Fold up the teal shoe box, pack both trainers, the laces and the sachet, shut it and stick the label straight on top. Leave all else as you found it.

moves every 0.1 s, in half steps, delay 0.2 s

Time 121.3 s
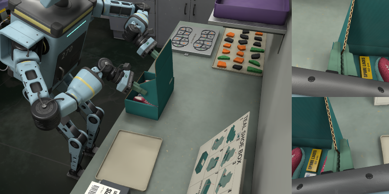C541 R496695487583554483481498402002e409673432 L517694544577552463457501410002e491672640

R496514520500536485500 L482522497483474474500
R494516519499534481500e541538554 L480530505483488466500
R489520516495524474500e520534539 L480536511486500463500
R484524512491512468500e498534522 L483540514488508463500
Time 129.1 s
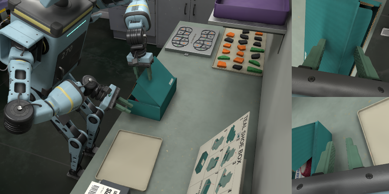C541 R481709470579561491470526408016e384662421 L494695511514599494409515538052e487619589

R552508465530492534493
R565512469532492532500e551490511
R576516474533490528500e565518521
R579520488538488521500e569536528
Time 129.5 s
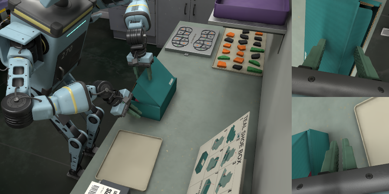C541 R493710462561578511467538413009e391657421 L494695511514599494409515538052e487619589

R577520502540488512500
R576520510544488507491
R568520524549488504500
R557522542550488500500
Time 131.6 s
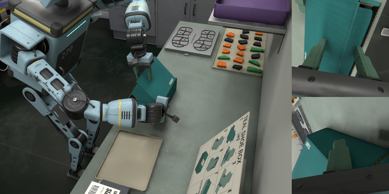C541 R521723494533554577479584450000e427680451 L494695511514599494409516538059e487620588

L496536501498500493507
L493534504496500491500
L491534504495500488505
L488534505494500486500
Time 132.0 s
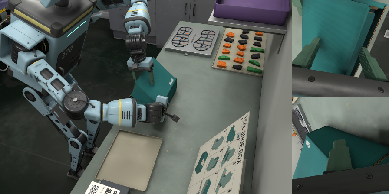C541 R521723494533554578479584450000e427680451 L494702511519598492410521538074e488622588

L486528506492500485530
L488518505496500491500
L498506501499500496500
hold
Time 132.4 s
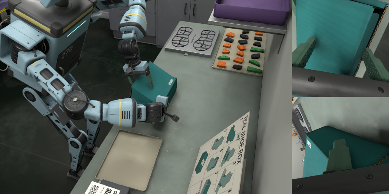C541 R521723494532554578479584450000e427680451 L491709512529595487413532537101e487621586

L500502500e497498495
L498512501501500502500e499500498
L493522502501500504500
L490532505504500507500
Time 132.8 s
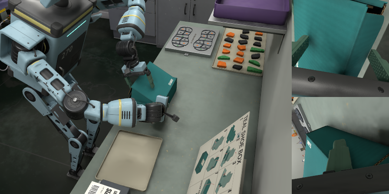C541 R521723494533554578479584450000e427680451 L491709512530595487413532537110e487621586

L486538506508500515500
L488536507510500524500
L490526505511500526500
L493516504507500519500
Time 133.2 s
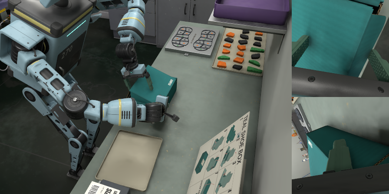C541 R521723494532554578479584450000e427680451 L489714513525596490411527537110e488625585

hold
hold
R495474461 L498468501503500503500
R488448421 L499430502503500503493e497462512
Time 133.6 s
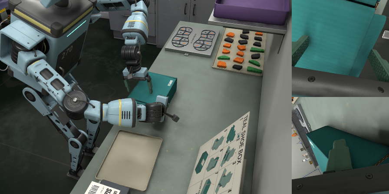C541 R521723494533554578479584450000e427680451 L488716513516599493409517538110e489628586

R472446404 L507414496501500504500
R454466409 L517416492503500505490
R435480425502500501500e436492442 L523418492504500507500e492472506
R416486444502500499500e415496435 L524416490502500507493e489470503
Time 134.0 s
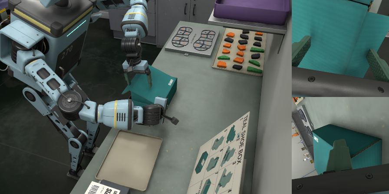C541 R516714478533554578479584450000e421675442 L489702513513599494409515538096e488621589

R402500478502498499500e400504442 L522416490503500505500e490474499
R397510510504498499500e396508451 L521416492503500505492e489478495
R397520532e399508462 L521418492502500507500e486480490
R402524544504500499500e406504473 L521422492502500507500
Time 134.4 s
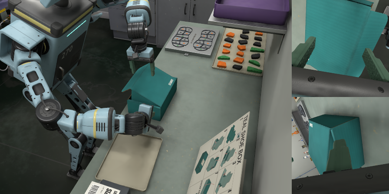C541 R497713469533553578480585451000e400676429 L494683511509600496408509539081e485615589

R410528557 L512452495
R420534568
R433536580502500501500
R447534580
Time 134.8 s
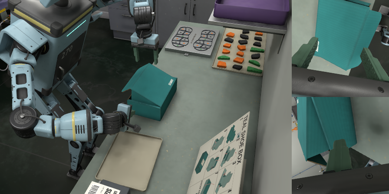C541 R476718480534551579480586453000e381677424 L497670510505600497408505539079e484612588

R470522552502498499500
hold
R500500500
hold
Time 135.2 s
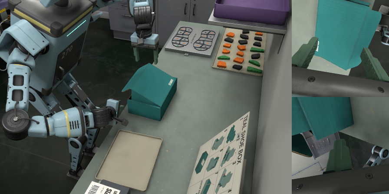C541 R467724493534550580481587454000e378679425 L497670510505600497408505539079e484612588

R501494498
R500462485
R502426478e492460483
R514414489
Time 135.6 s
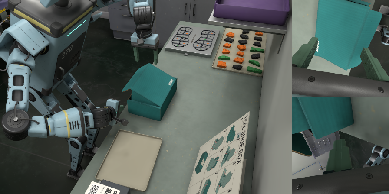C541 R467723493533549580481587454000e377677424 L497670510505600497408506539079e484612588

R526426512499500502500
R530466534
R528508548
R524528553
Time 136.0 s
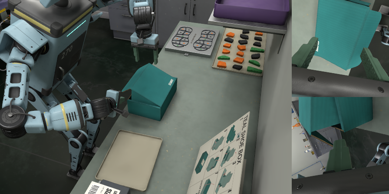C541 R471706493534550580481587454000e381672423 L497670510505600497408506539079e484612588

R521524548
R512494529
R506460508e510480495
R507446496e509472492 L500498500
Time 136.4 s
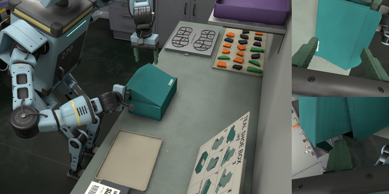C541 R476710503533550580481587454000e389676425 L497670510505600497408505539079e484612588

R514446494e512476495
R519448493
R526448491
R529450488
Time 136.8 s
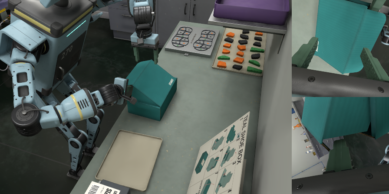C541 R478699502534550580481587454000e391671424 L497670510505600497408506539079e484612588

R527460487
R506502487
R484544485498500499500
R477548470492504498500
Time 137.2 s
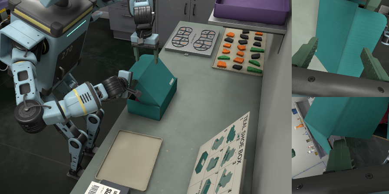C541 R484690500534550580481587454000e394669425 L497670510505600497408506539079e484612588

R481526457481508494500
R486514456465512490500 L500500500
R490508464454518485500
R489510468449520483500
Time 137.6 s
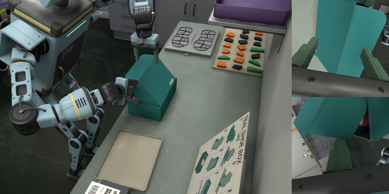C541 R479698492538557573481582446000e386667422 L497670510505600497408506539079e484612588

R487510467449520483500
R487516467451520482500
R486522471455520476510
R487526486460520474508
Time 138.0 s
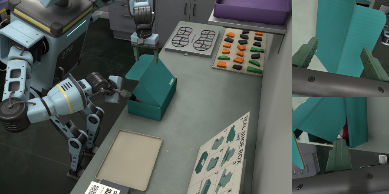C541 R476700485556572541481559422000e382661420 L497670510505600497408505539079e484612588

R489526503464518473500
R494524513467516472506e514560517
R501518519468516468500
R505512526467516463512
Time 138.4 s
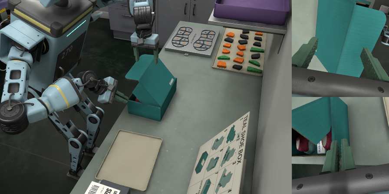C541 R473706484573567511478538410006e381669422 L497670510505600497408505539079e484612588

R508506529466518461500
R510504530464520460514
R511502528462520460500e545580561
R511502528460520457504e542570562
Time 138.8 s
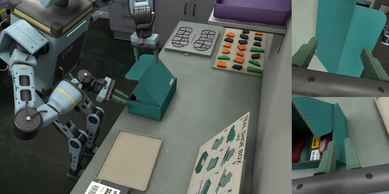C541 R474708489588545486474521406024e389688431 L497670510505600497408506539079e484612588

R511502528460520459500e537564565
R507500527465518463500e533552560
R503498518478510477500
R502500507492504491500
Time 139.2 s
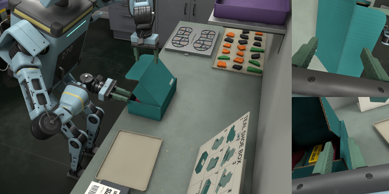C541 R476709496593509465464503407028e398701445 L497670510505600497408506539079e484612587

R501500498
hold
hold
hold
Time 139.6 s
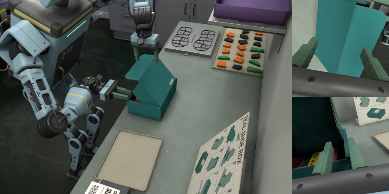C541 R476709497592500461461500408028e399703447 L497670510505600497408506539079e484612588

R519498493499500498500 L491514502
R538496484497500495497 L482528505502500501496
R543498481 L479534506
R543498481499498498500 L479534506
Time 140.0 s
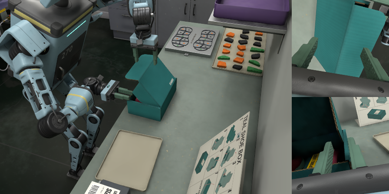C541 R481708495592498461461500408025e400702446 L495673510505600498408505539075e484613588

R542496483499498496500e516484494 L479534506
R539498482497500495500e518486497 L482532505
R524500490 L489518503
hold
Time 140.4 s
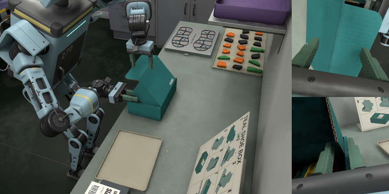C541 R490708491592494461461500408025e403699446 L491680511505600498408505539075e485615589

hold
R498500499500500500475 L500500500
hold
hold
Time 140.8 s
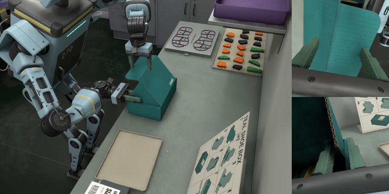C541 R491707491592494461461500408025e403699446 L491681512505600498408505539075e486615589

hold
hold
hold
L503522497500500500497
L508542494e504518495
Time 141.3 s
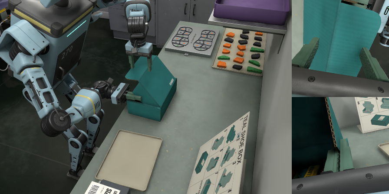C541 R491707491592494462462499408002e403699446 L491681512505600498408505539075e486615589

L515548492499500498497e503518490
L521544492498500493478
L526540489493500488500
L528538489492500485500
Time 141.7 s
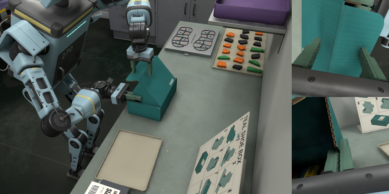C541 R491707491592494462461499408002e403699446 L493689510506600498408506539063e486619587

L519526493495500488500
R499498502502500501522
hold
hold
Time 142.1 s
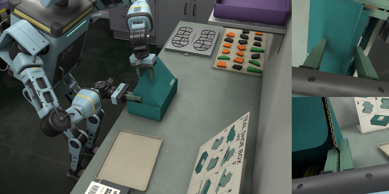C541 R491708491592494461461499408002e403699446 L497695508515599494409516539051e487621586

hold
R494502500
R454502509
R418502511502498501500e458510486
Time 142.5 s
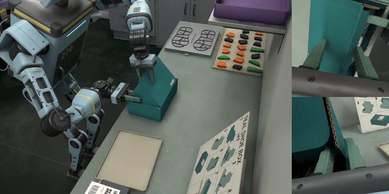C541 R490707491592494461461500408024e403699446 L497695508515599494409516539051e487621586

R430498475510496509500e448480458
R465494436519492522500e441446431
R492494429528490533500e447424426
R505498441534488539500e456416435
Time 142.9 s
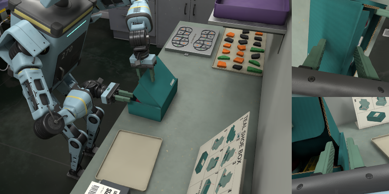C541 R477707488593502463463502407024e392695437 L497695509515599494409516539052e487621587

R515498450536486542500
R520502454533486543497
R523504457532488541500
R527504458531490538500
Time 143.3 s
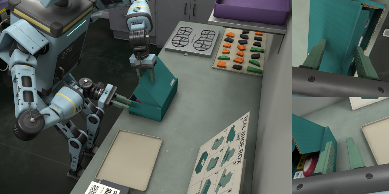C541 R479707475590537477470516406024e384677425 L497695508515599494409516539051e487621586

R533504460529492538495
R539506459529492538500
R545506461529490538493
R556510466530490534500
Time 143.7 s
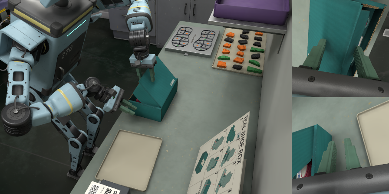C541 R486708466576564495470528409016e384665421 L497695508515599494409516539052e487621586

R569514472531490530500
R575516478534490527500e576512524
R576516491538490519500
R574520503540490512500
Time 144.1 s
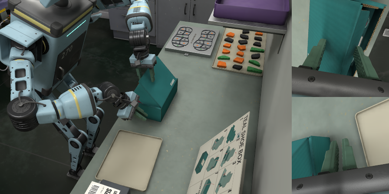C541 R499710458558580516468541414009e397664424 L497695508515599494409516539052e487621586

R572518511542490506491
R559520526545490503500
R553520540548490501500
R551524567542492491500
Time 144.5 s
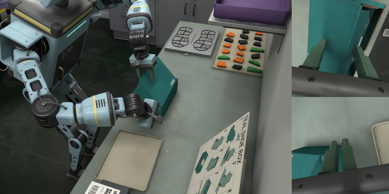C541 R515714460549574546470564429002e413671434 L497695508515599494409516539052e487621587

R549526587534496483500
R529518558520500489500
R510506517
hold
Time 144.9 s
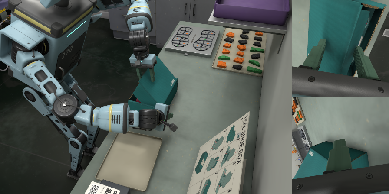C541 R526719475549554568479584449000e423681447 L497695508515599494409516539052e487621586

hold
hold
hold
R497506524501494502500
R494512548504486507500
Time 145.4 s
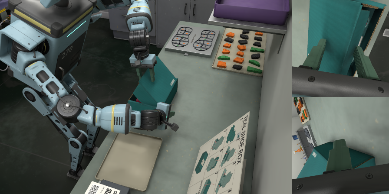C541 R526719476550553568479584450000e423681447 L497695508515599494409516539052e487621587

R495514559505484510500e528496527
R495512553504486509500e526492526
R492508541502488507500e515498519
R489504530501492504500
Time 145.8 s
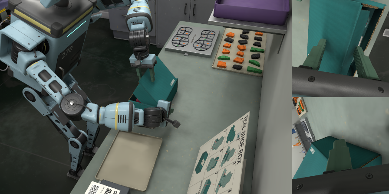C541 R525722486540553574479584451000e427681452 L497695508515599494409516539052e487621586

R488504521501494504500
R489500518501494502500 L500504500500500500506
R493500510501496502500 L496516499
L494532498499500498513
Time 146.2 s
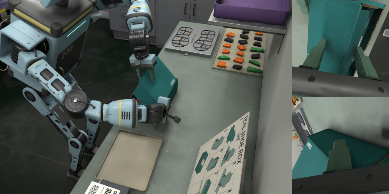C541 R523723492534554577479584450000e428681453 L497695508515599494409516539052e487621587

L492538500497500495500
L491538504498500493508e499504496
L491536504496500491500e497498495
L491534504495500488505e497498495
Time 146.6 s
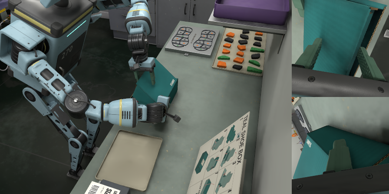C541 R522723493532554578479584450000e428681453 L495702509517598493410518539072e487623586

L490532505494500486500e495494494
L488530505492500483500
L491520504495500488500
hold
